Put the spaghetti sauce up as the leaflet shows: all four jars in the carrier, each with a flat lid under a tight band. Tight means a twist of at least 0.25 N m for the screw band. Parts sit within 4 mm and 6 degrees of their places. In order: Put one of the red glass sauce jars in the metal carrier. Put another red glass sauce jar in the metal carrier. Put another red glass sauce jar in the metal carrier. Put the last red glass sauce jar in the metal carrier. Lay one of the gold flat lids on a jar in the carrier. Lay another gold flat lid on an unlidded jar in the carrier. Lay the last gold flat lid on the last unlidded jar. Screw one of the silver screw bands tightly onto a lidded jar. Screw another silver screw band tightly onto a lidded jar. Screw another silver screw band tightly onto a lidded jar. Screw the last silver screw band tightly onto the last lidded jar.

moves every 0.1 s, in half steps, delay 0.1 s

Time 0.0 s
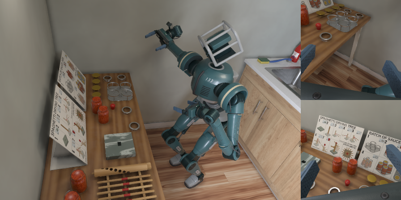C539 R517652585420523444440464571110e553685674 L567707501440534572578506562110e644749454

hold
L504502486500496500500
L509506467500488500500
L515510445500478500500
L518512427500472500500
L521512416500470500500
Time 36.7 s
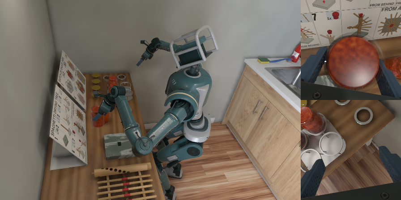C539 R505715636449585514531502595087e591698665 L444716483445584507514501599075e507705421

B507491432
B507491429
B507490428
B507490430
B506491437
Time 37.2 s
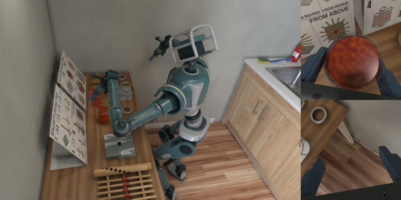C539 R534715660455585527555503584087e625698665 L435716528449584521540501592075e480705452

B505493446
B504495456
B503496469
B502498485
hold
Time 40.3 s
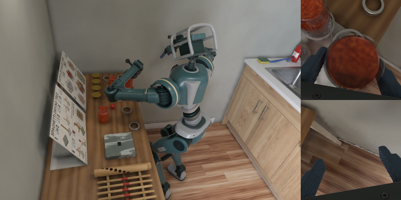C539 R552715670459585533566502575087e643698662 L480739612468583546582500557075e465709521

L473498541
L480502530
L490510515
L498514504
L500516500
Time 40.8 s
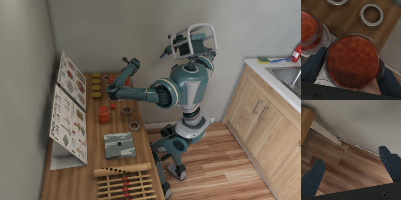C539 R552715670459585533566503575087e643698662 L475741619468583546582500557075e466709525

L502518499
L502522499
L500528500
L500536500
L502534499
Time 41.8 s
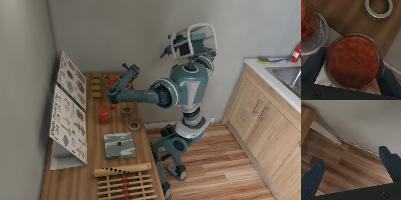C539 R552715670459585533566503575087e643698662 L475753619468583546583501556075e467716523

hold
L502502499500500500500
hold
L500484500
L500452500
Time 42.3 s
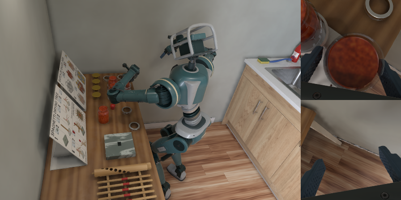C539 R552715670459585533566503575087e643698662 L475752619467583546582501557088e467715524

L496426489499498498500
L490414467499492498500
L480426433497484499500
L470454400496478498500
L461480377497476495503e482484397
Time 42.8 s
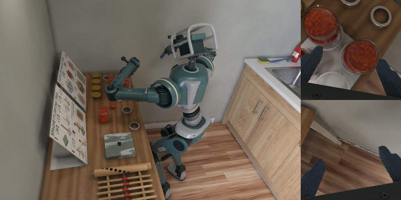C539 R552715670459585533566503575087e643698662 L471733605464584541576501565088e463707515

L460496371498478497500e490488383
L463504371496480498504e500490380
L461506368496478498500e511488371
L462506370496480498500
L461506368495480496500
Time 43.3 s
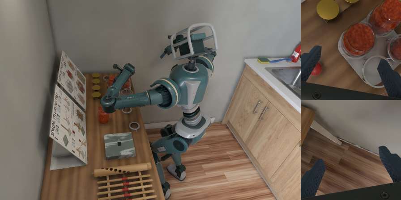C539 R552715670459585533566503575087e643697661 L461733570459585532561500579093e465703481

L463506371495480496500
L464504373496480498500
L464504373498480497503
L464504373498480497500
L466502390497484499500
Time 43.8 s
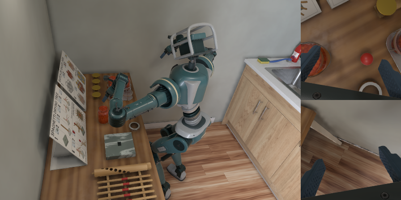C539 R552715670459585533566503575087e643698661 L452734538457587523547500588096e479695453

L475502417497488499500
L484502449499492498500
L491502477
hold
L500500500
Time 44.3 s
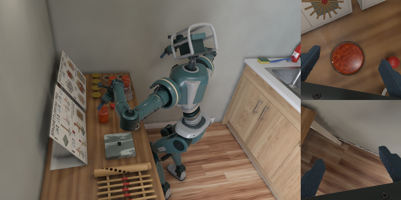C539 R552715670459585533566503575087e643698661 L447735522456588519540500591096e494685440

hold
L498512501
L497538502
L496558500499500498500
L497568499
L500564500
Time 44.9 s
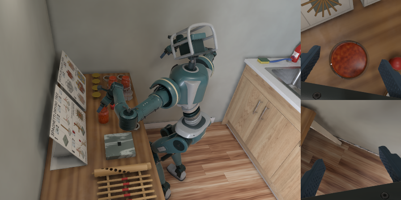C539 R552715670459585533566503575087e643698662 L446744522456588519540501591096e492686441

L500552500
L500534500
L500516500
hold
hold
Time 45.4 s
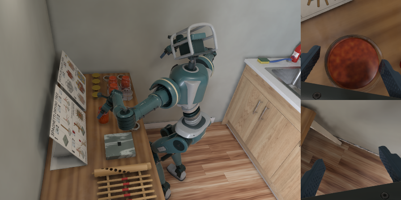C539 R552715670459585533566503575087e643698662 L446754522456588519541501591096e490687442

L500498500500498500468
hold
L500500500500500500500
hold
hold
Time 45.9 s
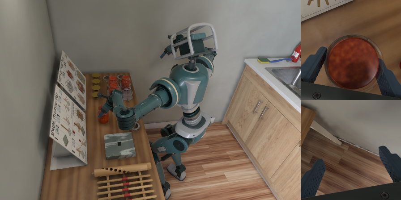C539 R552715670459585533566503575087e643698662 L446754522456588518540501592075e490687442

hold
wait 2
L501474502500502500500
L504446507500506500500
L515422533501512502500
L530418556501516502500
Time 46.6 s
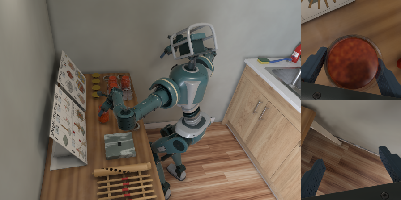C539 R552715670459585533566502575087e643698662 L447749523457588519542501591075e491686441

L541436578501518502500
L549462592501518502500
L552484597501516502500e427548581
L552494597501516502500e432542595
L552498597500514500500e437540603
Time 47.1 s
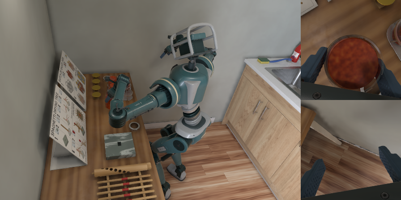C539 R552715670459585533566502575087e643698662 L459736546460588525556501583075e474698461

L554500598502514499500e448536613
L553500596503514501500e460532615
L553500596501514502500e469526617
L550500591500514500500e480520613
L547498586502512499500e489514601
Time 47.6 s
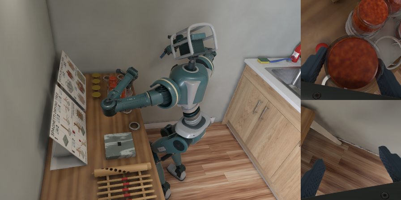C539 R552715670459585533566502575087e643698662 L473738573464588530566502575075e463707492

L538498566502510499500
L528496544
L515496522501504502500
L504496507
hold
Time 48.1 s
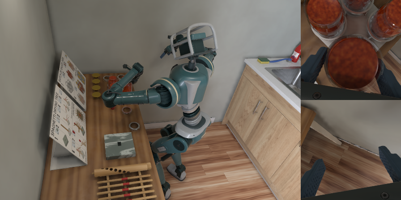C539 R552715670459585533566503575087e643698662 L480738586466588533571501570075e463708505

hold
L499498519
L500500539
L500504539
L501508522502500499500
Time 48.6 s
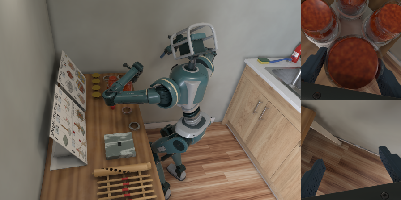C539 R552715670459585533566502575087e643698661 L480739592466588533571501570075e463708509

L500512507
L501516502
L502518499
L502520499
L501530497
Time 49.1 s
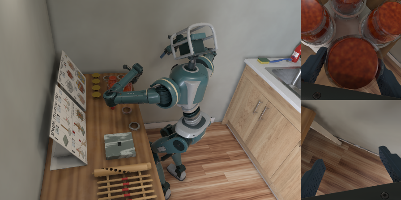C539 R552715670459585533566503575087e643698662 L480744594467588533571500570075e464711511

L502538499
L502534499
L502524499
L500510500
hold
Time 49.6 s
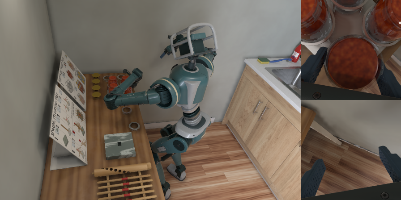C539 R552715670459585533566503575087e643697662 L480753594466588533571501570075e465716509

hold
L502500499500500500513
hold
hold
hold
L499496498
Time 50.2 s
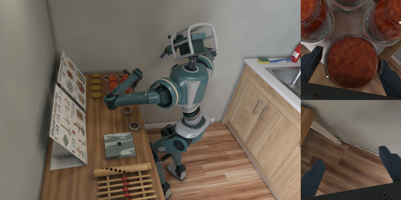C539 R552715670459585533566503575087e643697661 L480753594466588533571501570088e465716509

L499468498
L496434500
L474414499
L445414493501500502497
L409438486
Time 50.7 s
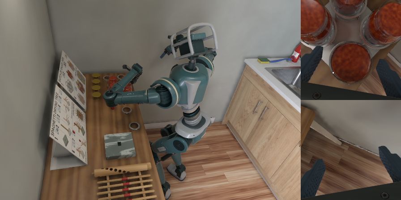C539 R552715670459585533566503575087e643697662 L476738593466588534571501570088e463708508

L382464483504502502500
L367486482
L366500480502502503500
L369518481502502503496e502496460
L376540481505502504500e504504470
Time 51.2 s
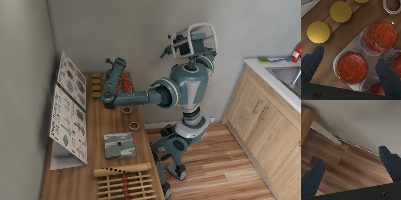C539 R552715670459585533566503575087e643698662 L443732588465587536572501569081e462704495

L400574486
L431600492504500502500
L463594496502500503500
L486572496502500503500
L500540500
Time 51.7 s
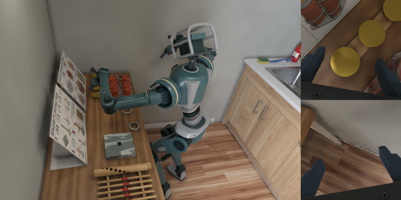C539 R552715670459585533566503575087e643698662 L423752585464585538573501568081e464711492

hold
hold
hold
L500518500
L500532500
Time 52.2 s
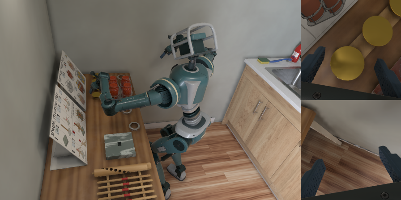C539 R552715670459585533566503575087e643698662 L423756584463585538573501568081e464712491

L502534499
L502528499
L500518500
hold
hold
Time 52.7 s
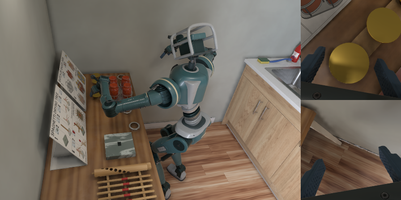C539 R552715670459585533566503575087e643698662 L423763584463585538573501568081e465715491

L502500499500500500480
L500500500
hold
hold
hold
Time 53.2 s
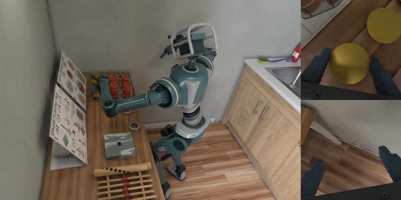C539 R552715670459585533566503575087e643698662 L423763584463585538573501568064e465715491

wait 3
L500474500500502500500
L502446499500504500500
L507420500500508500500
L514408501498510501500
L532406503498512501500
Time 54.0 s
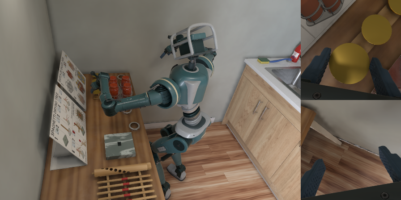C539 R552715670459585533566503575087e643698662 L424750584465585540576501565064e464709490

L550416503499514498500
L573434502499514498500
L589456502500514500500e498480492
L600478505500512500500
L601496504499510498500
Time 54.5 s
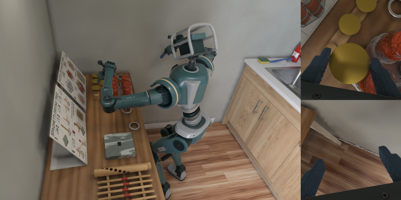C539 R552715670459585533566503575087e643698662 L442732585469585544583501555064e463704489

L602504505499510498500
L604506504499510498500
L601506504499510498500
L590506504500510500500
L570504501500508500500
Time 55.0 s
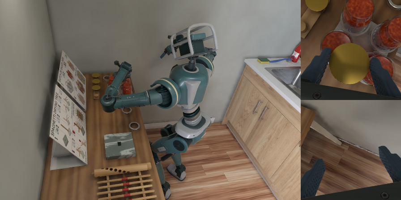C539 R552715670459585533566503575087e643698662 L467732587474585546587501548064e463705492

L547502501
L524502502
L507502500499502498500
hold
hold
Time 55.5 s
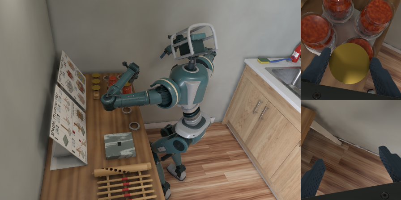C539 R552715670459585533566503575087e643698662 L478733587476585547590501545064e462706495

hold
hold
L504502519
L508504537503500501500
L508510537
L505514525
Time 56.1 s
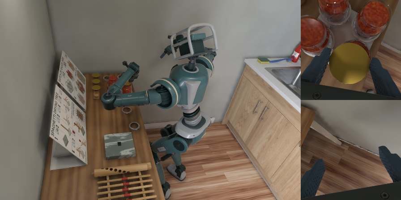C539 R552715670459585533566503575087e643698662 L479734592476585547589501545064e462707501

L503516512
L500516504
L500516500
L500514500
L500510500
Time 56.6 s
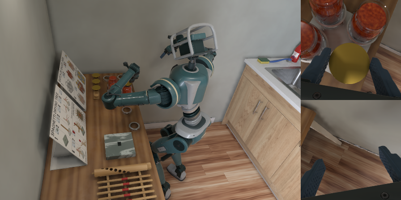C539 R552715670459585533566503575087e643698662 L480738595476585548590501545064e463710502

hold
hold
L500502500
L500500500498498501514
hold
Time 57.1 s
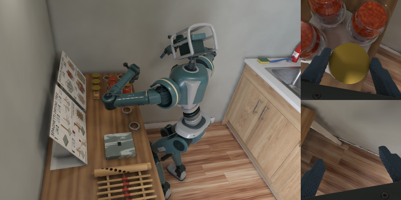C539 R552715670459585533566503575087e643698662 L480739595476584548589500545065e463710502

hold
hold
L497496499
L488478503e495484496
L471462505e495474499
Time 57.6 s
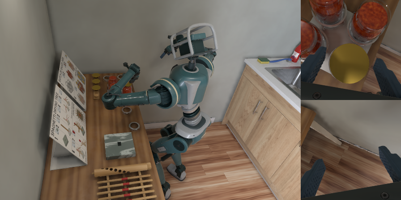C539 R552715670459585533566503575087e643698662 L479738595475585547589501545078e463710502

L441464513500496500500e494478494
L412478519500492500500e497486495
L396486523503492501500e498490497
L394494524503494501500
L393496523501494502500
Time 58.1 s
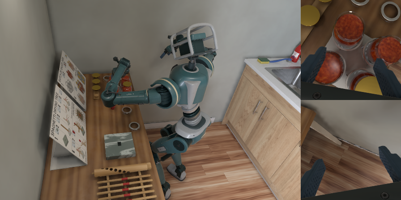C539 R552715670459585533566502575087e643698662 L456731600473584547587500550078e462704502

L393498523501492502503
L396508523501492502500
L397520522501492502500
L407542519501492502500
L419562516503492501500
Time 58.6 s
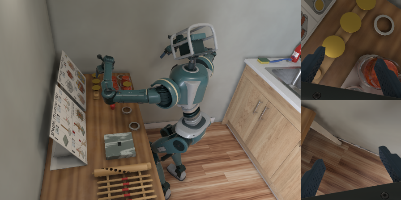C539 R552715670459585533566502575087e643698662 L428735605469584545583501556081e462705509

L441582513503492501500
L464586509502492503500
L484576505
L494554501501496502500
L498526501
